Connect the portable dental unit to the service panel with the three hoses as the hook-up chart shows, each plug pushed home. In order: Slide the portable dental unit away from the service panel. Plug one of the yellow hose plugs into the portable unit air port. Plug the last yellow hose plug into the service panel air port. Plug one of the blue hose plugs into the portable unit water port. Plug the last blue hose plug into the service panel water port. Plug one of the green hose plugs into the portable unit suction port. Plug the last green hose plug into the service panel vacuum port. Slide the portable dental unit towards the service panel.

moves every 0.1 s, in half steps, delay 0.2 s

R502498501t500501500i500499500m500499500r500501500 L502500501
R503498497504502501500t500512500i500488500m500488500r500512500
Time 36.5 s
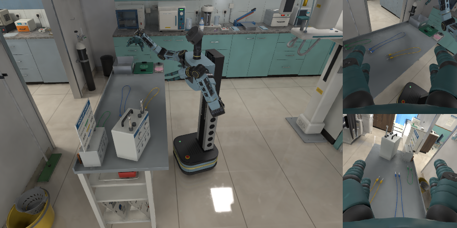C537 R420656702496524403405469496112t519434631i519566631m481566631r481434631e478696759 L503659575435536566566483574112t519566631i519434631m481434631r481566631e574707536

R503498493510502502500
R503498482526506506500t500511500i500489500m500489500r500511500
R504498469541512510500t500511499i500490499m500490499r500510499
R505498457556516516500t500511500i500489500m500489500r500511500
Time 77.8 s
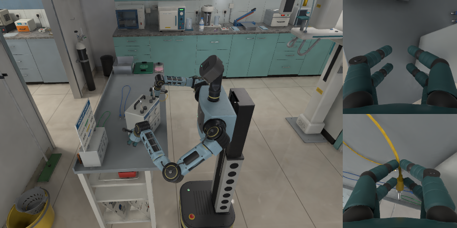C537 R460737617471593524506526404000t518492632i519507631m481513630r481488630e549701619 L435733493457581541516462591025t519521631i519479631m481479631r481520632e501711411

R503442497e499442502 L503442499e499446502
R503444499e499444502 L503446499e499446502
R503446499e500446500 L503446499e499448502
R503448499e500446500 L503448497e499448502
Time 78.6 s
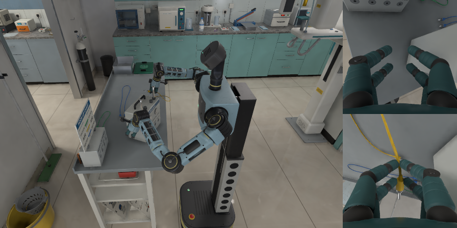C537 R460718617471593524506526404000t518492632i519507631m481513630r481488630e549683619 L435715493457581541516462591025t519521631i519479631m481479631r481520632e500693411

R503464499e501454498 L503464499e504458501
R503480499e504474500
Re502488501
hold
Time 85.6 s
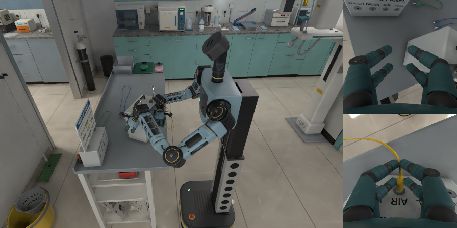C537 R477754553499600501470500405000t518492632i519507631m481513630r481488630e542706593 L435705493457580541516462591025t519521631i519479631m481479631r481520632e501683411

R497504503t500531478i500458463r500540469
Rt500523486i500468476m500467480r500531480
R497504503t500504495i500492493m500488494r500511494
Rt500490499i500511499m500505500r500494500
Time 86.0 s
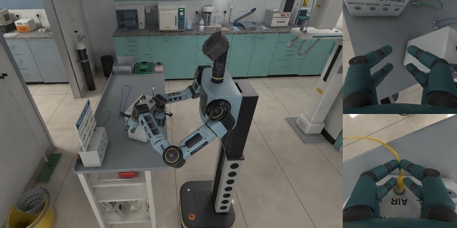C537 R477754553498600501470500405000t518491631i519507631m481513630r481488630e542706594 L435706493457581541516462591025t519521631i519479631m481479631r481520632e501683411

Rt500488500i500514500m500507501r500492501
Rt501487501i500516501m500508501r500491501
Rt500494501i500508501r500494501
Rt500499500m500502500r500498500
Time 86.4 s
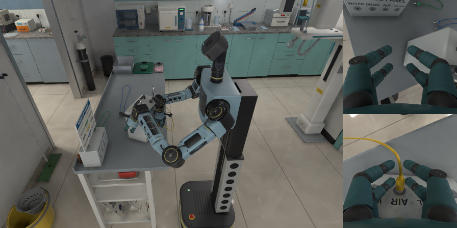C537 R476755554498600501470500405018t518482630i519516630m481518631r481482630e542706594 L434706493457581541516462591025t519521631i519479631m481479631r481520632e501683411

Ri500499500
Rt500501500m500499500r500501500
hold
hold
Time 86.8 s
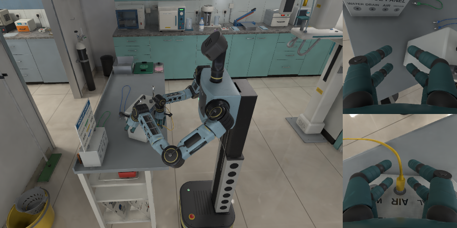C537 R477755554498600501470500405027t518479631i519521631m481522631r481479631e543706594 L435706493457581541516462591025t519521631i519479631m481479631r481520632e501683411

hold
hold
hold
R508488497
R512478496e497490514
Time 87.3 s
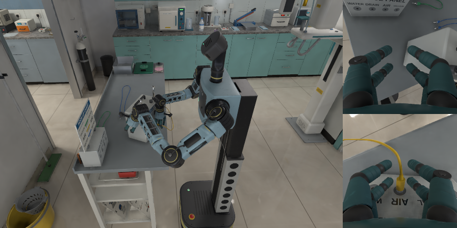C537 R477755554498600501470500405026t518479631i519521631m481521631r481480631e543706594 L434706493457581541516462591025t519521631i519479631m481479631r481520632e501683411

R519466495e497480525
R525462497501502503500e501478529
R535466514502500505500
R543474537505500509500
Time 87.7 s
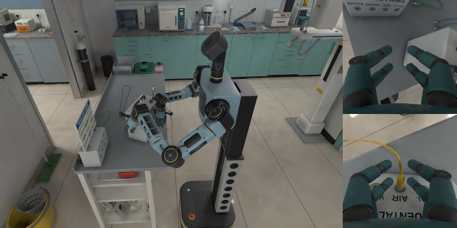C537 R479750553497600501470500405026t518479631i519521631m481521631r481480631e543703597 L434706493457581541516462591025t519521631i519479631m481479631r481520632e501683411

R549486565508502512500
R553496588509502514500
R553502605514502514500e592424556
R550506617516502515500e597422543
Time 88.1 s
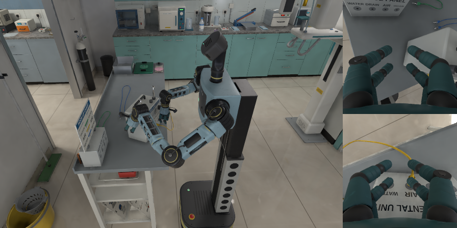C537 R485747560492600504469501405026t518479631i519521631m481521631r481480631e549699603 L434706493457581541516462591025t519521631i519479631m481479631r481520632e501683411

R545506628519504512500e597428526
R543508640522506511500e594436512
R542508646522508509500e589444499
R540510652523510507500e585466482
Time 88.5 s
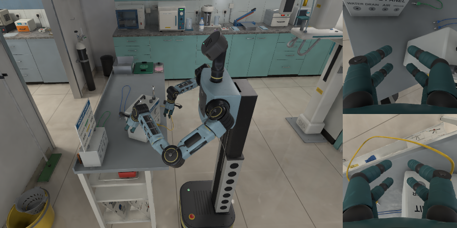C537 R492748580484598511467506406026t518479631i519521631m481521631r481480631e565686611 L434706493457581541516462591025t519521631i519479631m481479631r481520632e501683411

R541508655524510505500e581496459
R541508655522510504500e574520444
R546508654518510503500e562534437
R548508653516508502500e547534441
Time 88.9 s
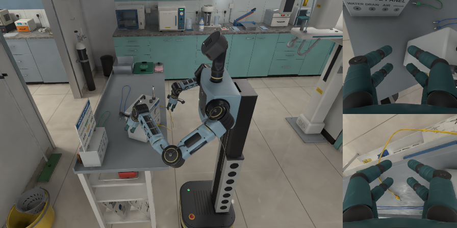C537 R498750605481595523463514408026t518479631i519521631m481521631r481480631e580679609 L434706493457581541516462591025t519521631i519479631m481479631r481520632e501683411

R551508652514508502500e530538447
R553510648513508501500e515530463
R551510637509508499500
R547508620507508499500
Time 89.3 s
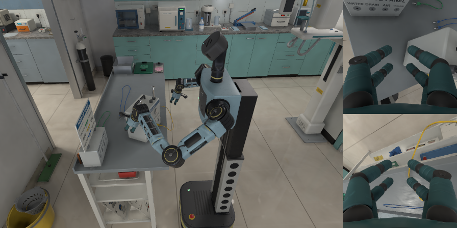C537 R505751634480593532458522412026t518479631i519521631m481521631r481480631e589685599 L434706493457581541516462591025t519521631i519479631m481479631r481520632e501683411

R536504592506506500500
R527502562
R517502533
R508500512502502501500
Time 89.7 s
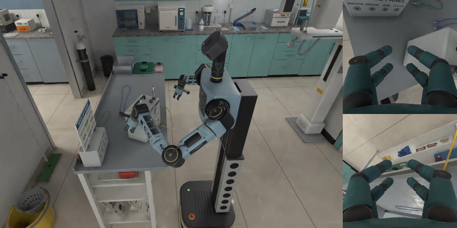C537 R512752652482592535456524414026t518479631i519521631m481521631r481480631e589685599 L434706493457581541516462591025t519521631i519479631m481479631r481520632e501683411

hold
R503500499
hold
hold
R503494499 L503494499
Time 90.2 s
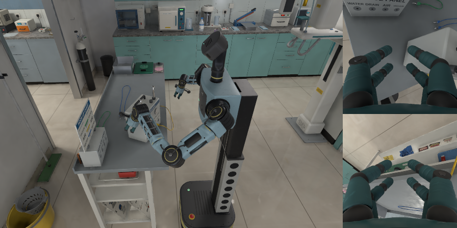C537 R512752653482591536455525414026t518479631i519521631m481521631r481480631e589685599 L434706493457581541516462591025t519521631i519479631m481479631r481520632e501683411

R503482499e499480504 L503482499e500482500
R501464496e499462504 L503464499e500464500
R501444498e499446502 L503444497e498446499
R503434497e499442502 L503434497e497440501
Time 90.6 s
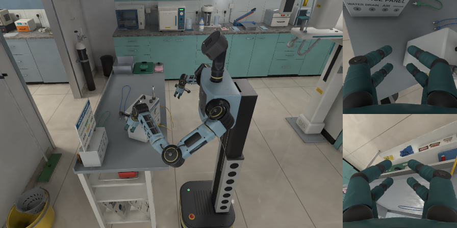C537 R512750654482591536455525414026t518479631i519521631m481521631r481480631e589683599 L434703493457581541516462591025t519521631i519479631m481479631r481520632e501681411

R503434499e499442502 L503434497e497440501
R503438499e499444502 L501438498e497442501
R501446498e497448501 L501448498e500446500
R501460498e496452500 L501462498e502454501
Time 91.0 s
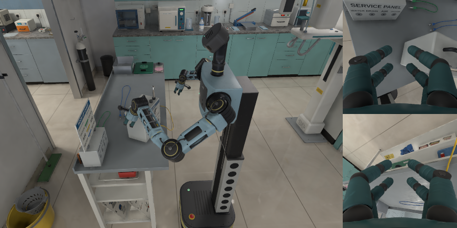C537 R512741653482591536455525414026t518479631i519521631m481521631r481480631e589675599 L435694493457581541516462591025t519521631i519479631m481479631r481520632e500674411

L503478497
hold
hold
hold
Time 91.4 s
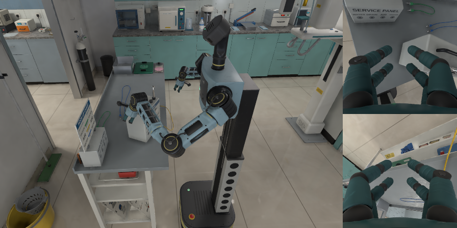C537 R512735654482591536455525414026t518479631i519521631m481521631r481480631e589667599 L434688493457581541516462591025t519521631i519479631m481479631r481520632e501665411

hold
B500499504
B501496514
B502491526
B503488537
B504485547
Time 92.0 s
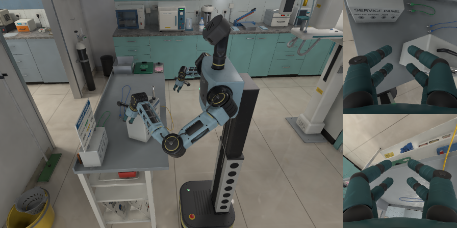C537 R510735653481591536456525414026t518479631i519521631m481521631r481480631e587667600 L435688491457581540514462591025t519521631i519479631m481479631r481520632e502665410

B505482556
B505479564
B506477571
B506475576
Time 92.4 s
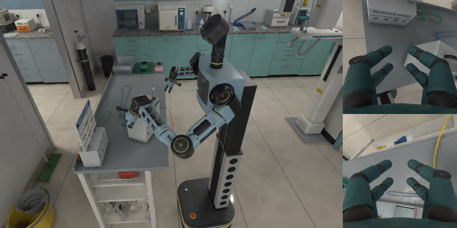C537 R483735649476591532471525408026t518479631i519521631m481521631r481480631e565667610 L434688477451581533500462593025t519521631i519479631m481479631r481520632e516665408

B507475578
B507475579
B507475579
B507475576
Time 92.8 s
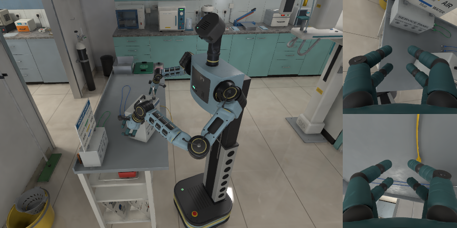C537 R452735638470591527489525404026t518479631i519521631m481521631r481480631e543667615 L438688460445581522481462591025t519521631i519479631m481479631r481520632e530665408

B506477572
B506479566
B505481559
B504484550
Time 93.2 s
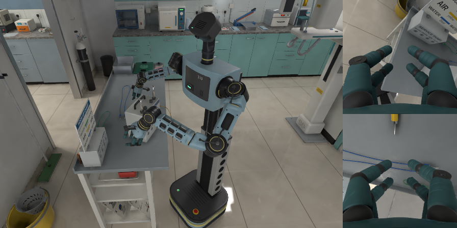C537 R419735618465591519511525404026t518479631i519521631m481521631r481480631e513667616 L445688442442581510461462584025t519521631i519479631m481479631r481520632e547665411

B503487540
B502491528
B501494517
hold
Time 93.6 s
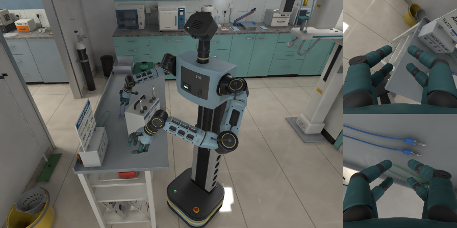C537 R399735599462591513527525407026t518479631i519521631m481521631r481480631e491667612 L454688429441581500448462577025t519521631i519479631m481479631r481520632e559665416

hold
hold
hold
hold
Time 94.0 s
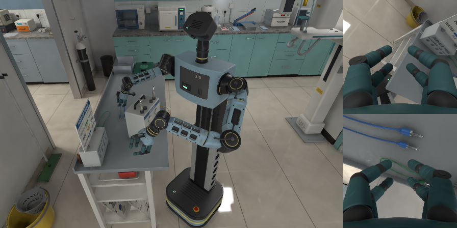C537 R397735597462591513529525407026t518479631i519521631m481521631r481480631e489667612 L455688428441581499447462576025t519521631i519479631m481479631r481520632e560665417

R512502509500502500500e514512493
R525506519503504499500e529522488
R548512536504508500500e550520488
R571520554507514499500e565512489
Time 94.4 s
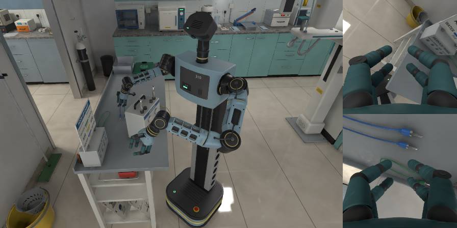C537 R397735597462591513528525407026t518479631i519521631m481521631r481480631e490667612 L455688428441581499447462576025t519521631i519479631m481479631r481520632e560665417

R593528574506518496500e585516480
R608532586505520493500e593522468
R614536593501522487500e587518466
R616536596494524478500e568514469
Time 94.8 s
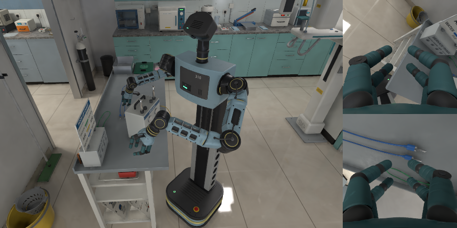C537 R409739607464592518522527406026t518479631i519521631m481521631r481480631e504671609 L455688428441581499447462576025t519521631i519479631m481479631r481520632e560665416

R615540596483524467500e538508481
R608542591473524461500e509512488
R593548579468522461500e484518491
R574552562468520466500e467516497
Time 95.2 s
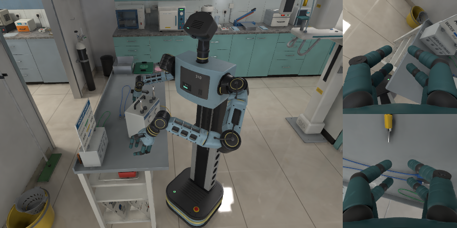C537 R425744621476595519513522403026t518479631i519521631m481521631r481480631e512673605 L455688428441581499447462576025t519521631i519479631m481479631r481520632e560665417

R552546542476516473500
R535536527484510481500
hold
R511508504
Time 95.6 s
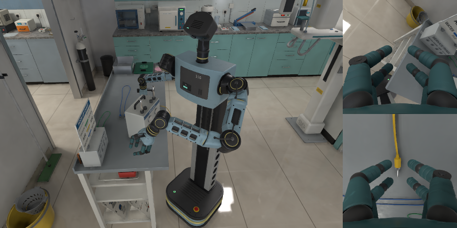C537 R439753632497600503505504400026t518479631i519521631m481521631r481480631e509675604 L455688428441581499447462576025t519521631i519479631m481479631r481520632e560665417

hold
hold
hold
hold
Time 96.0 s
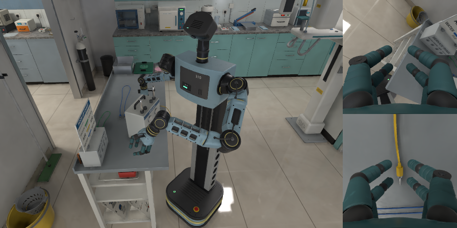C537 R441755633502600500502500400026t518479631i519521631m481521631r481480631e507675605 L455688428441581499447462576025t519521631i519479631m481479631r481520632e560665417

R502506501t500502499i500497499m500497499r500503499
R502516501t500506498i500490497m500490497r500510497
R502530501t500502499i500496499m500496499r500504499
R502540501t500506498i500491497m500490497r500509497
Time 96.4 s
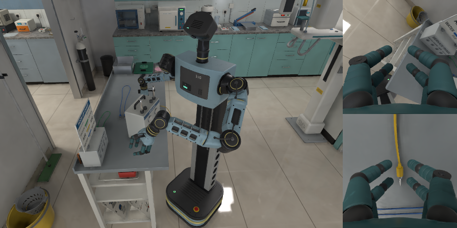C537 R441757634502600500502500400021t518481630i519518630m481518630r481482630e506676605 L455688428441581499447462576025t519521631i519479631m481479631r481520632e560665417

R502544501t500497502i500505502m500504502r500495502
R502542501t500497502i500505502m500505502
R502534501
R502526501
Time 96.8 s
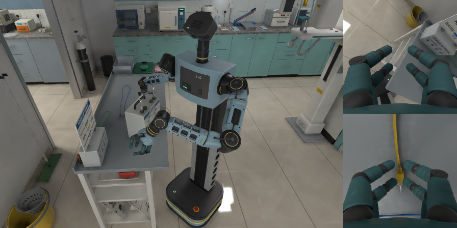C537 R441763634502600500502500400016t518483630i519515629m481514630r481485629e504677604 L455688428441581499447462576025t519521631i519479631m481479631r481520632e560665417

R503516499
hold
Rt500505500i500496500m500495500r500505500
Rr500505500
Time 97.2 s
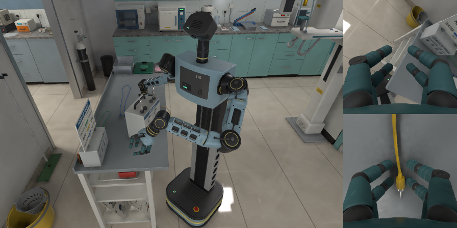C537 R441767634502600500503500400022t518481631i519519631m481519631r481481631e502679603 L455688428441581499447462576025t519521631i519479631m481479631r481520632e560665417

Rt500505500i500495500
Rt500505500i500495500m500495500r500505500
Rt500505500i500495500r500502500
Rt500505500i500495500m500501500r500499500
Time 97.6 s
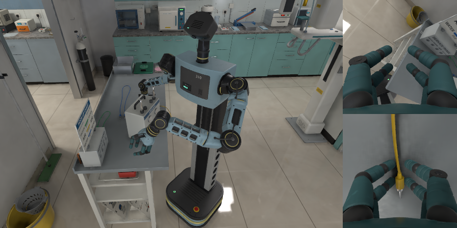C537 R441767634501600500503500400013t518486631i519515631m481516631r481484631e502679603 L455688428441581499447462576025t519521631i519479631m481479631r481520632e560665417

Rt500506500i500495500m500501500r500499500
Rt500506500i500495500
Rt500506500i500495500
Rt500507499i500494500
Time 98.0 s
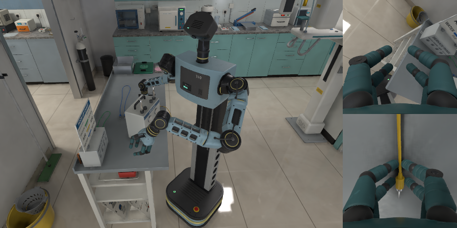C537 R441767634501600500503500400003t518491632i519510631m481516631r481484631e502679603 L455688428441581499447462576025t519521631i519479631m481479631r481520632e560665417

Rt500514493i500481491m500482493r500518493
Rt500525484i500465476m500465480r500535480
Rt500534475i500456461m500456467r500544467
Rt500533476i500457463
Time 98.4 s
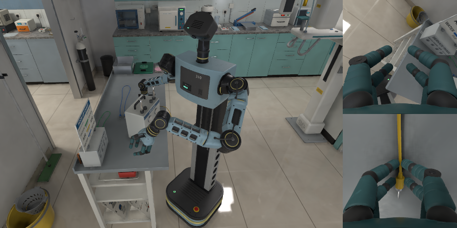C537 R441767634502600501503501400001t518492632i519509632m481513631r481486631e502679603 L455688428441581499447462576025t519521631i519479631m481479631r481520632e560665417

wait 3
R504490500
R503474497
R496442490498500499500
R488414476497500497500
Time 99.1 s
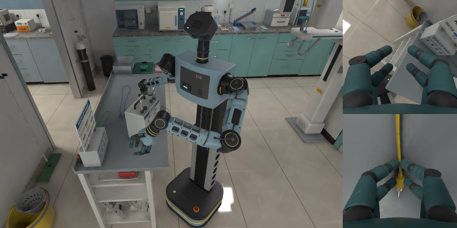C537 R441766634502600500503500400000t518492632i519508631m481513631r481487631e502678603 L455688428441581499447462576025t519521631i519479631m481479631r481520632e560665417

R475398455496500494500e512480513
R464394438495500491500
R453398423495500491500
R448404415496500490500
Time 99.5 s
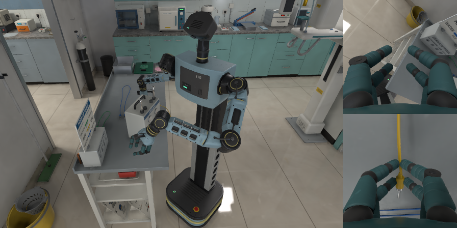C537 R438753629504600499502499400000t518492632i519508631m481513631r481487631e505675605 L455688428441581499447462576025t519521631i519479631m481479631r481520632e560665417

R447412407497500490500
R445418400499500491500
R444424398501498492500
R442428393503498493500
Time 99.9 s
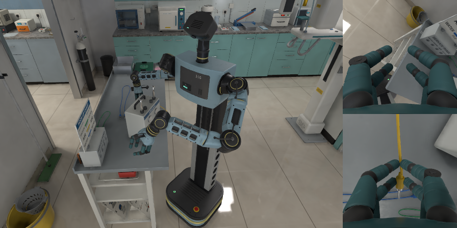C537 R431739617508600498502498400000t518493632i519508631m481513631r481487631e502674607 L455688428441581499447462576025t519521631i519479631m481479631r481520632e560665417

R440432392505496493500
R441436390507496494500e406482508
R442440386509496493500e395460514
R445444385509498493500e390464501
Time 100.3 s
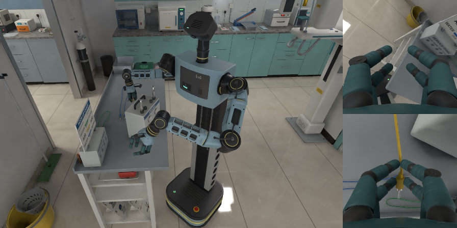C537 R420726598513599500504500400000t518493632i519508631m481513631r481487631e487673608 L455688428441581499447462576025t519521631i519479631m481479631r481520632e560665417

R448446382509498495500e387476481
R447446380506500496500
R452446377504500495500
R455448376502504494500
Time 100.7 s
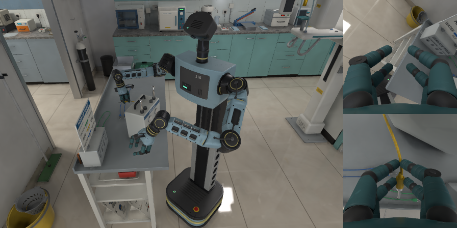C537 R412718581516598506505505400000t518493632i519508631m481513631r481487631e473669608 L455688428441581499447462576025t519521631i519479631m481479631r481520632e560665417

R464450376498506495500
R470452376496510494500
R482460379493512495500t500532477
R492470380493514495500
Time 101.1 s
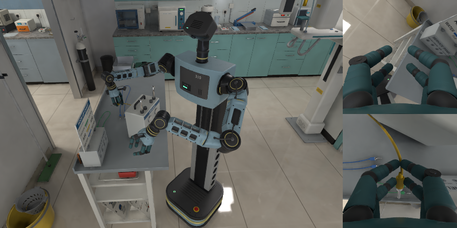C537 R403710558520598508504507400000t518493632i519508631m481513631r481487631e452664598 L455688428441581499447462576025t519521631i519479631m481479631r481520632e560665417

R506488384495512496500e451508435
R515504383498510495500e461526424
R526528381501504496500
R532546382507500499500
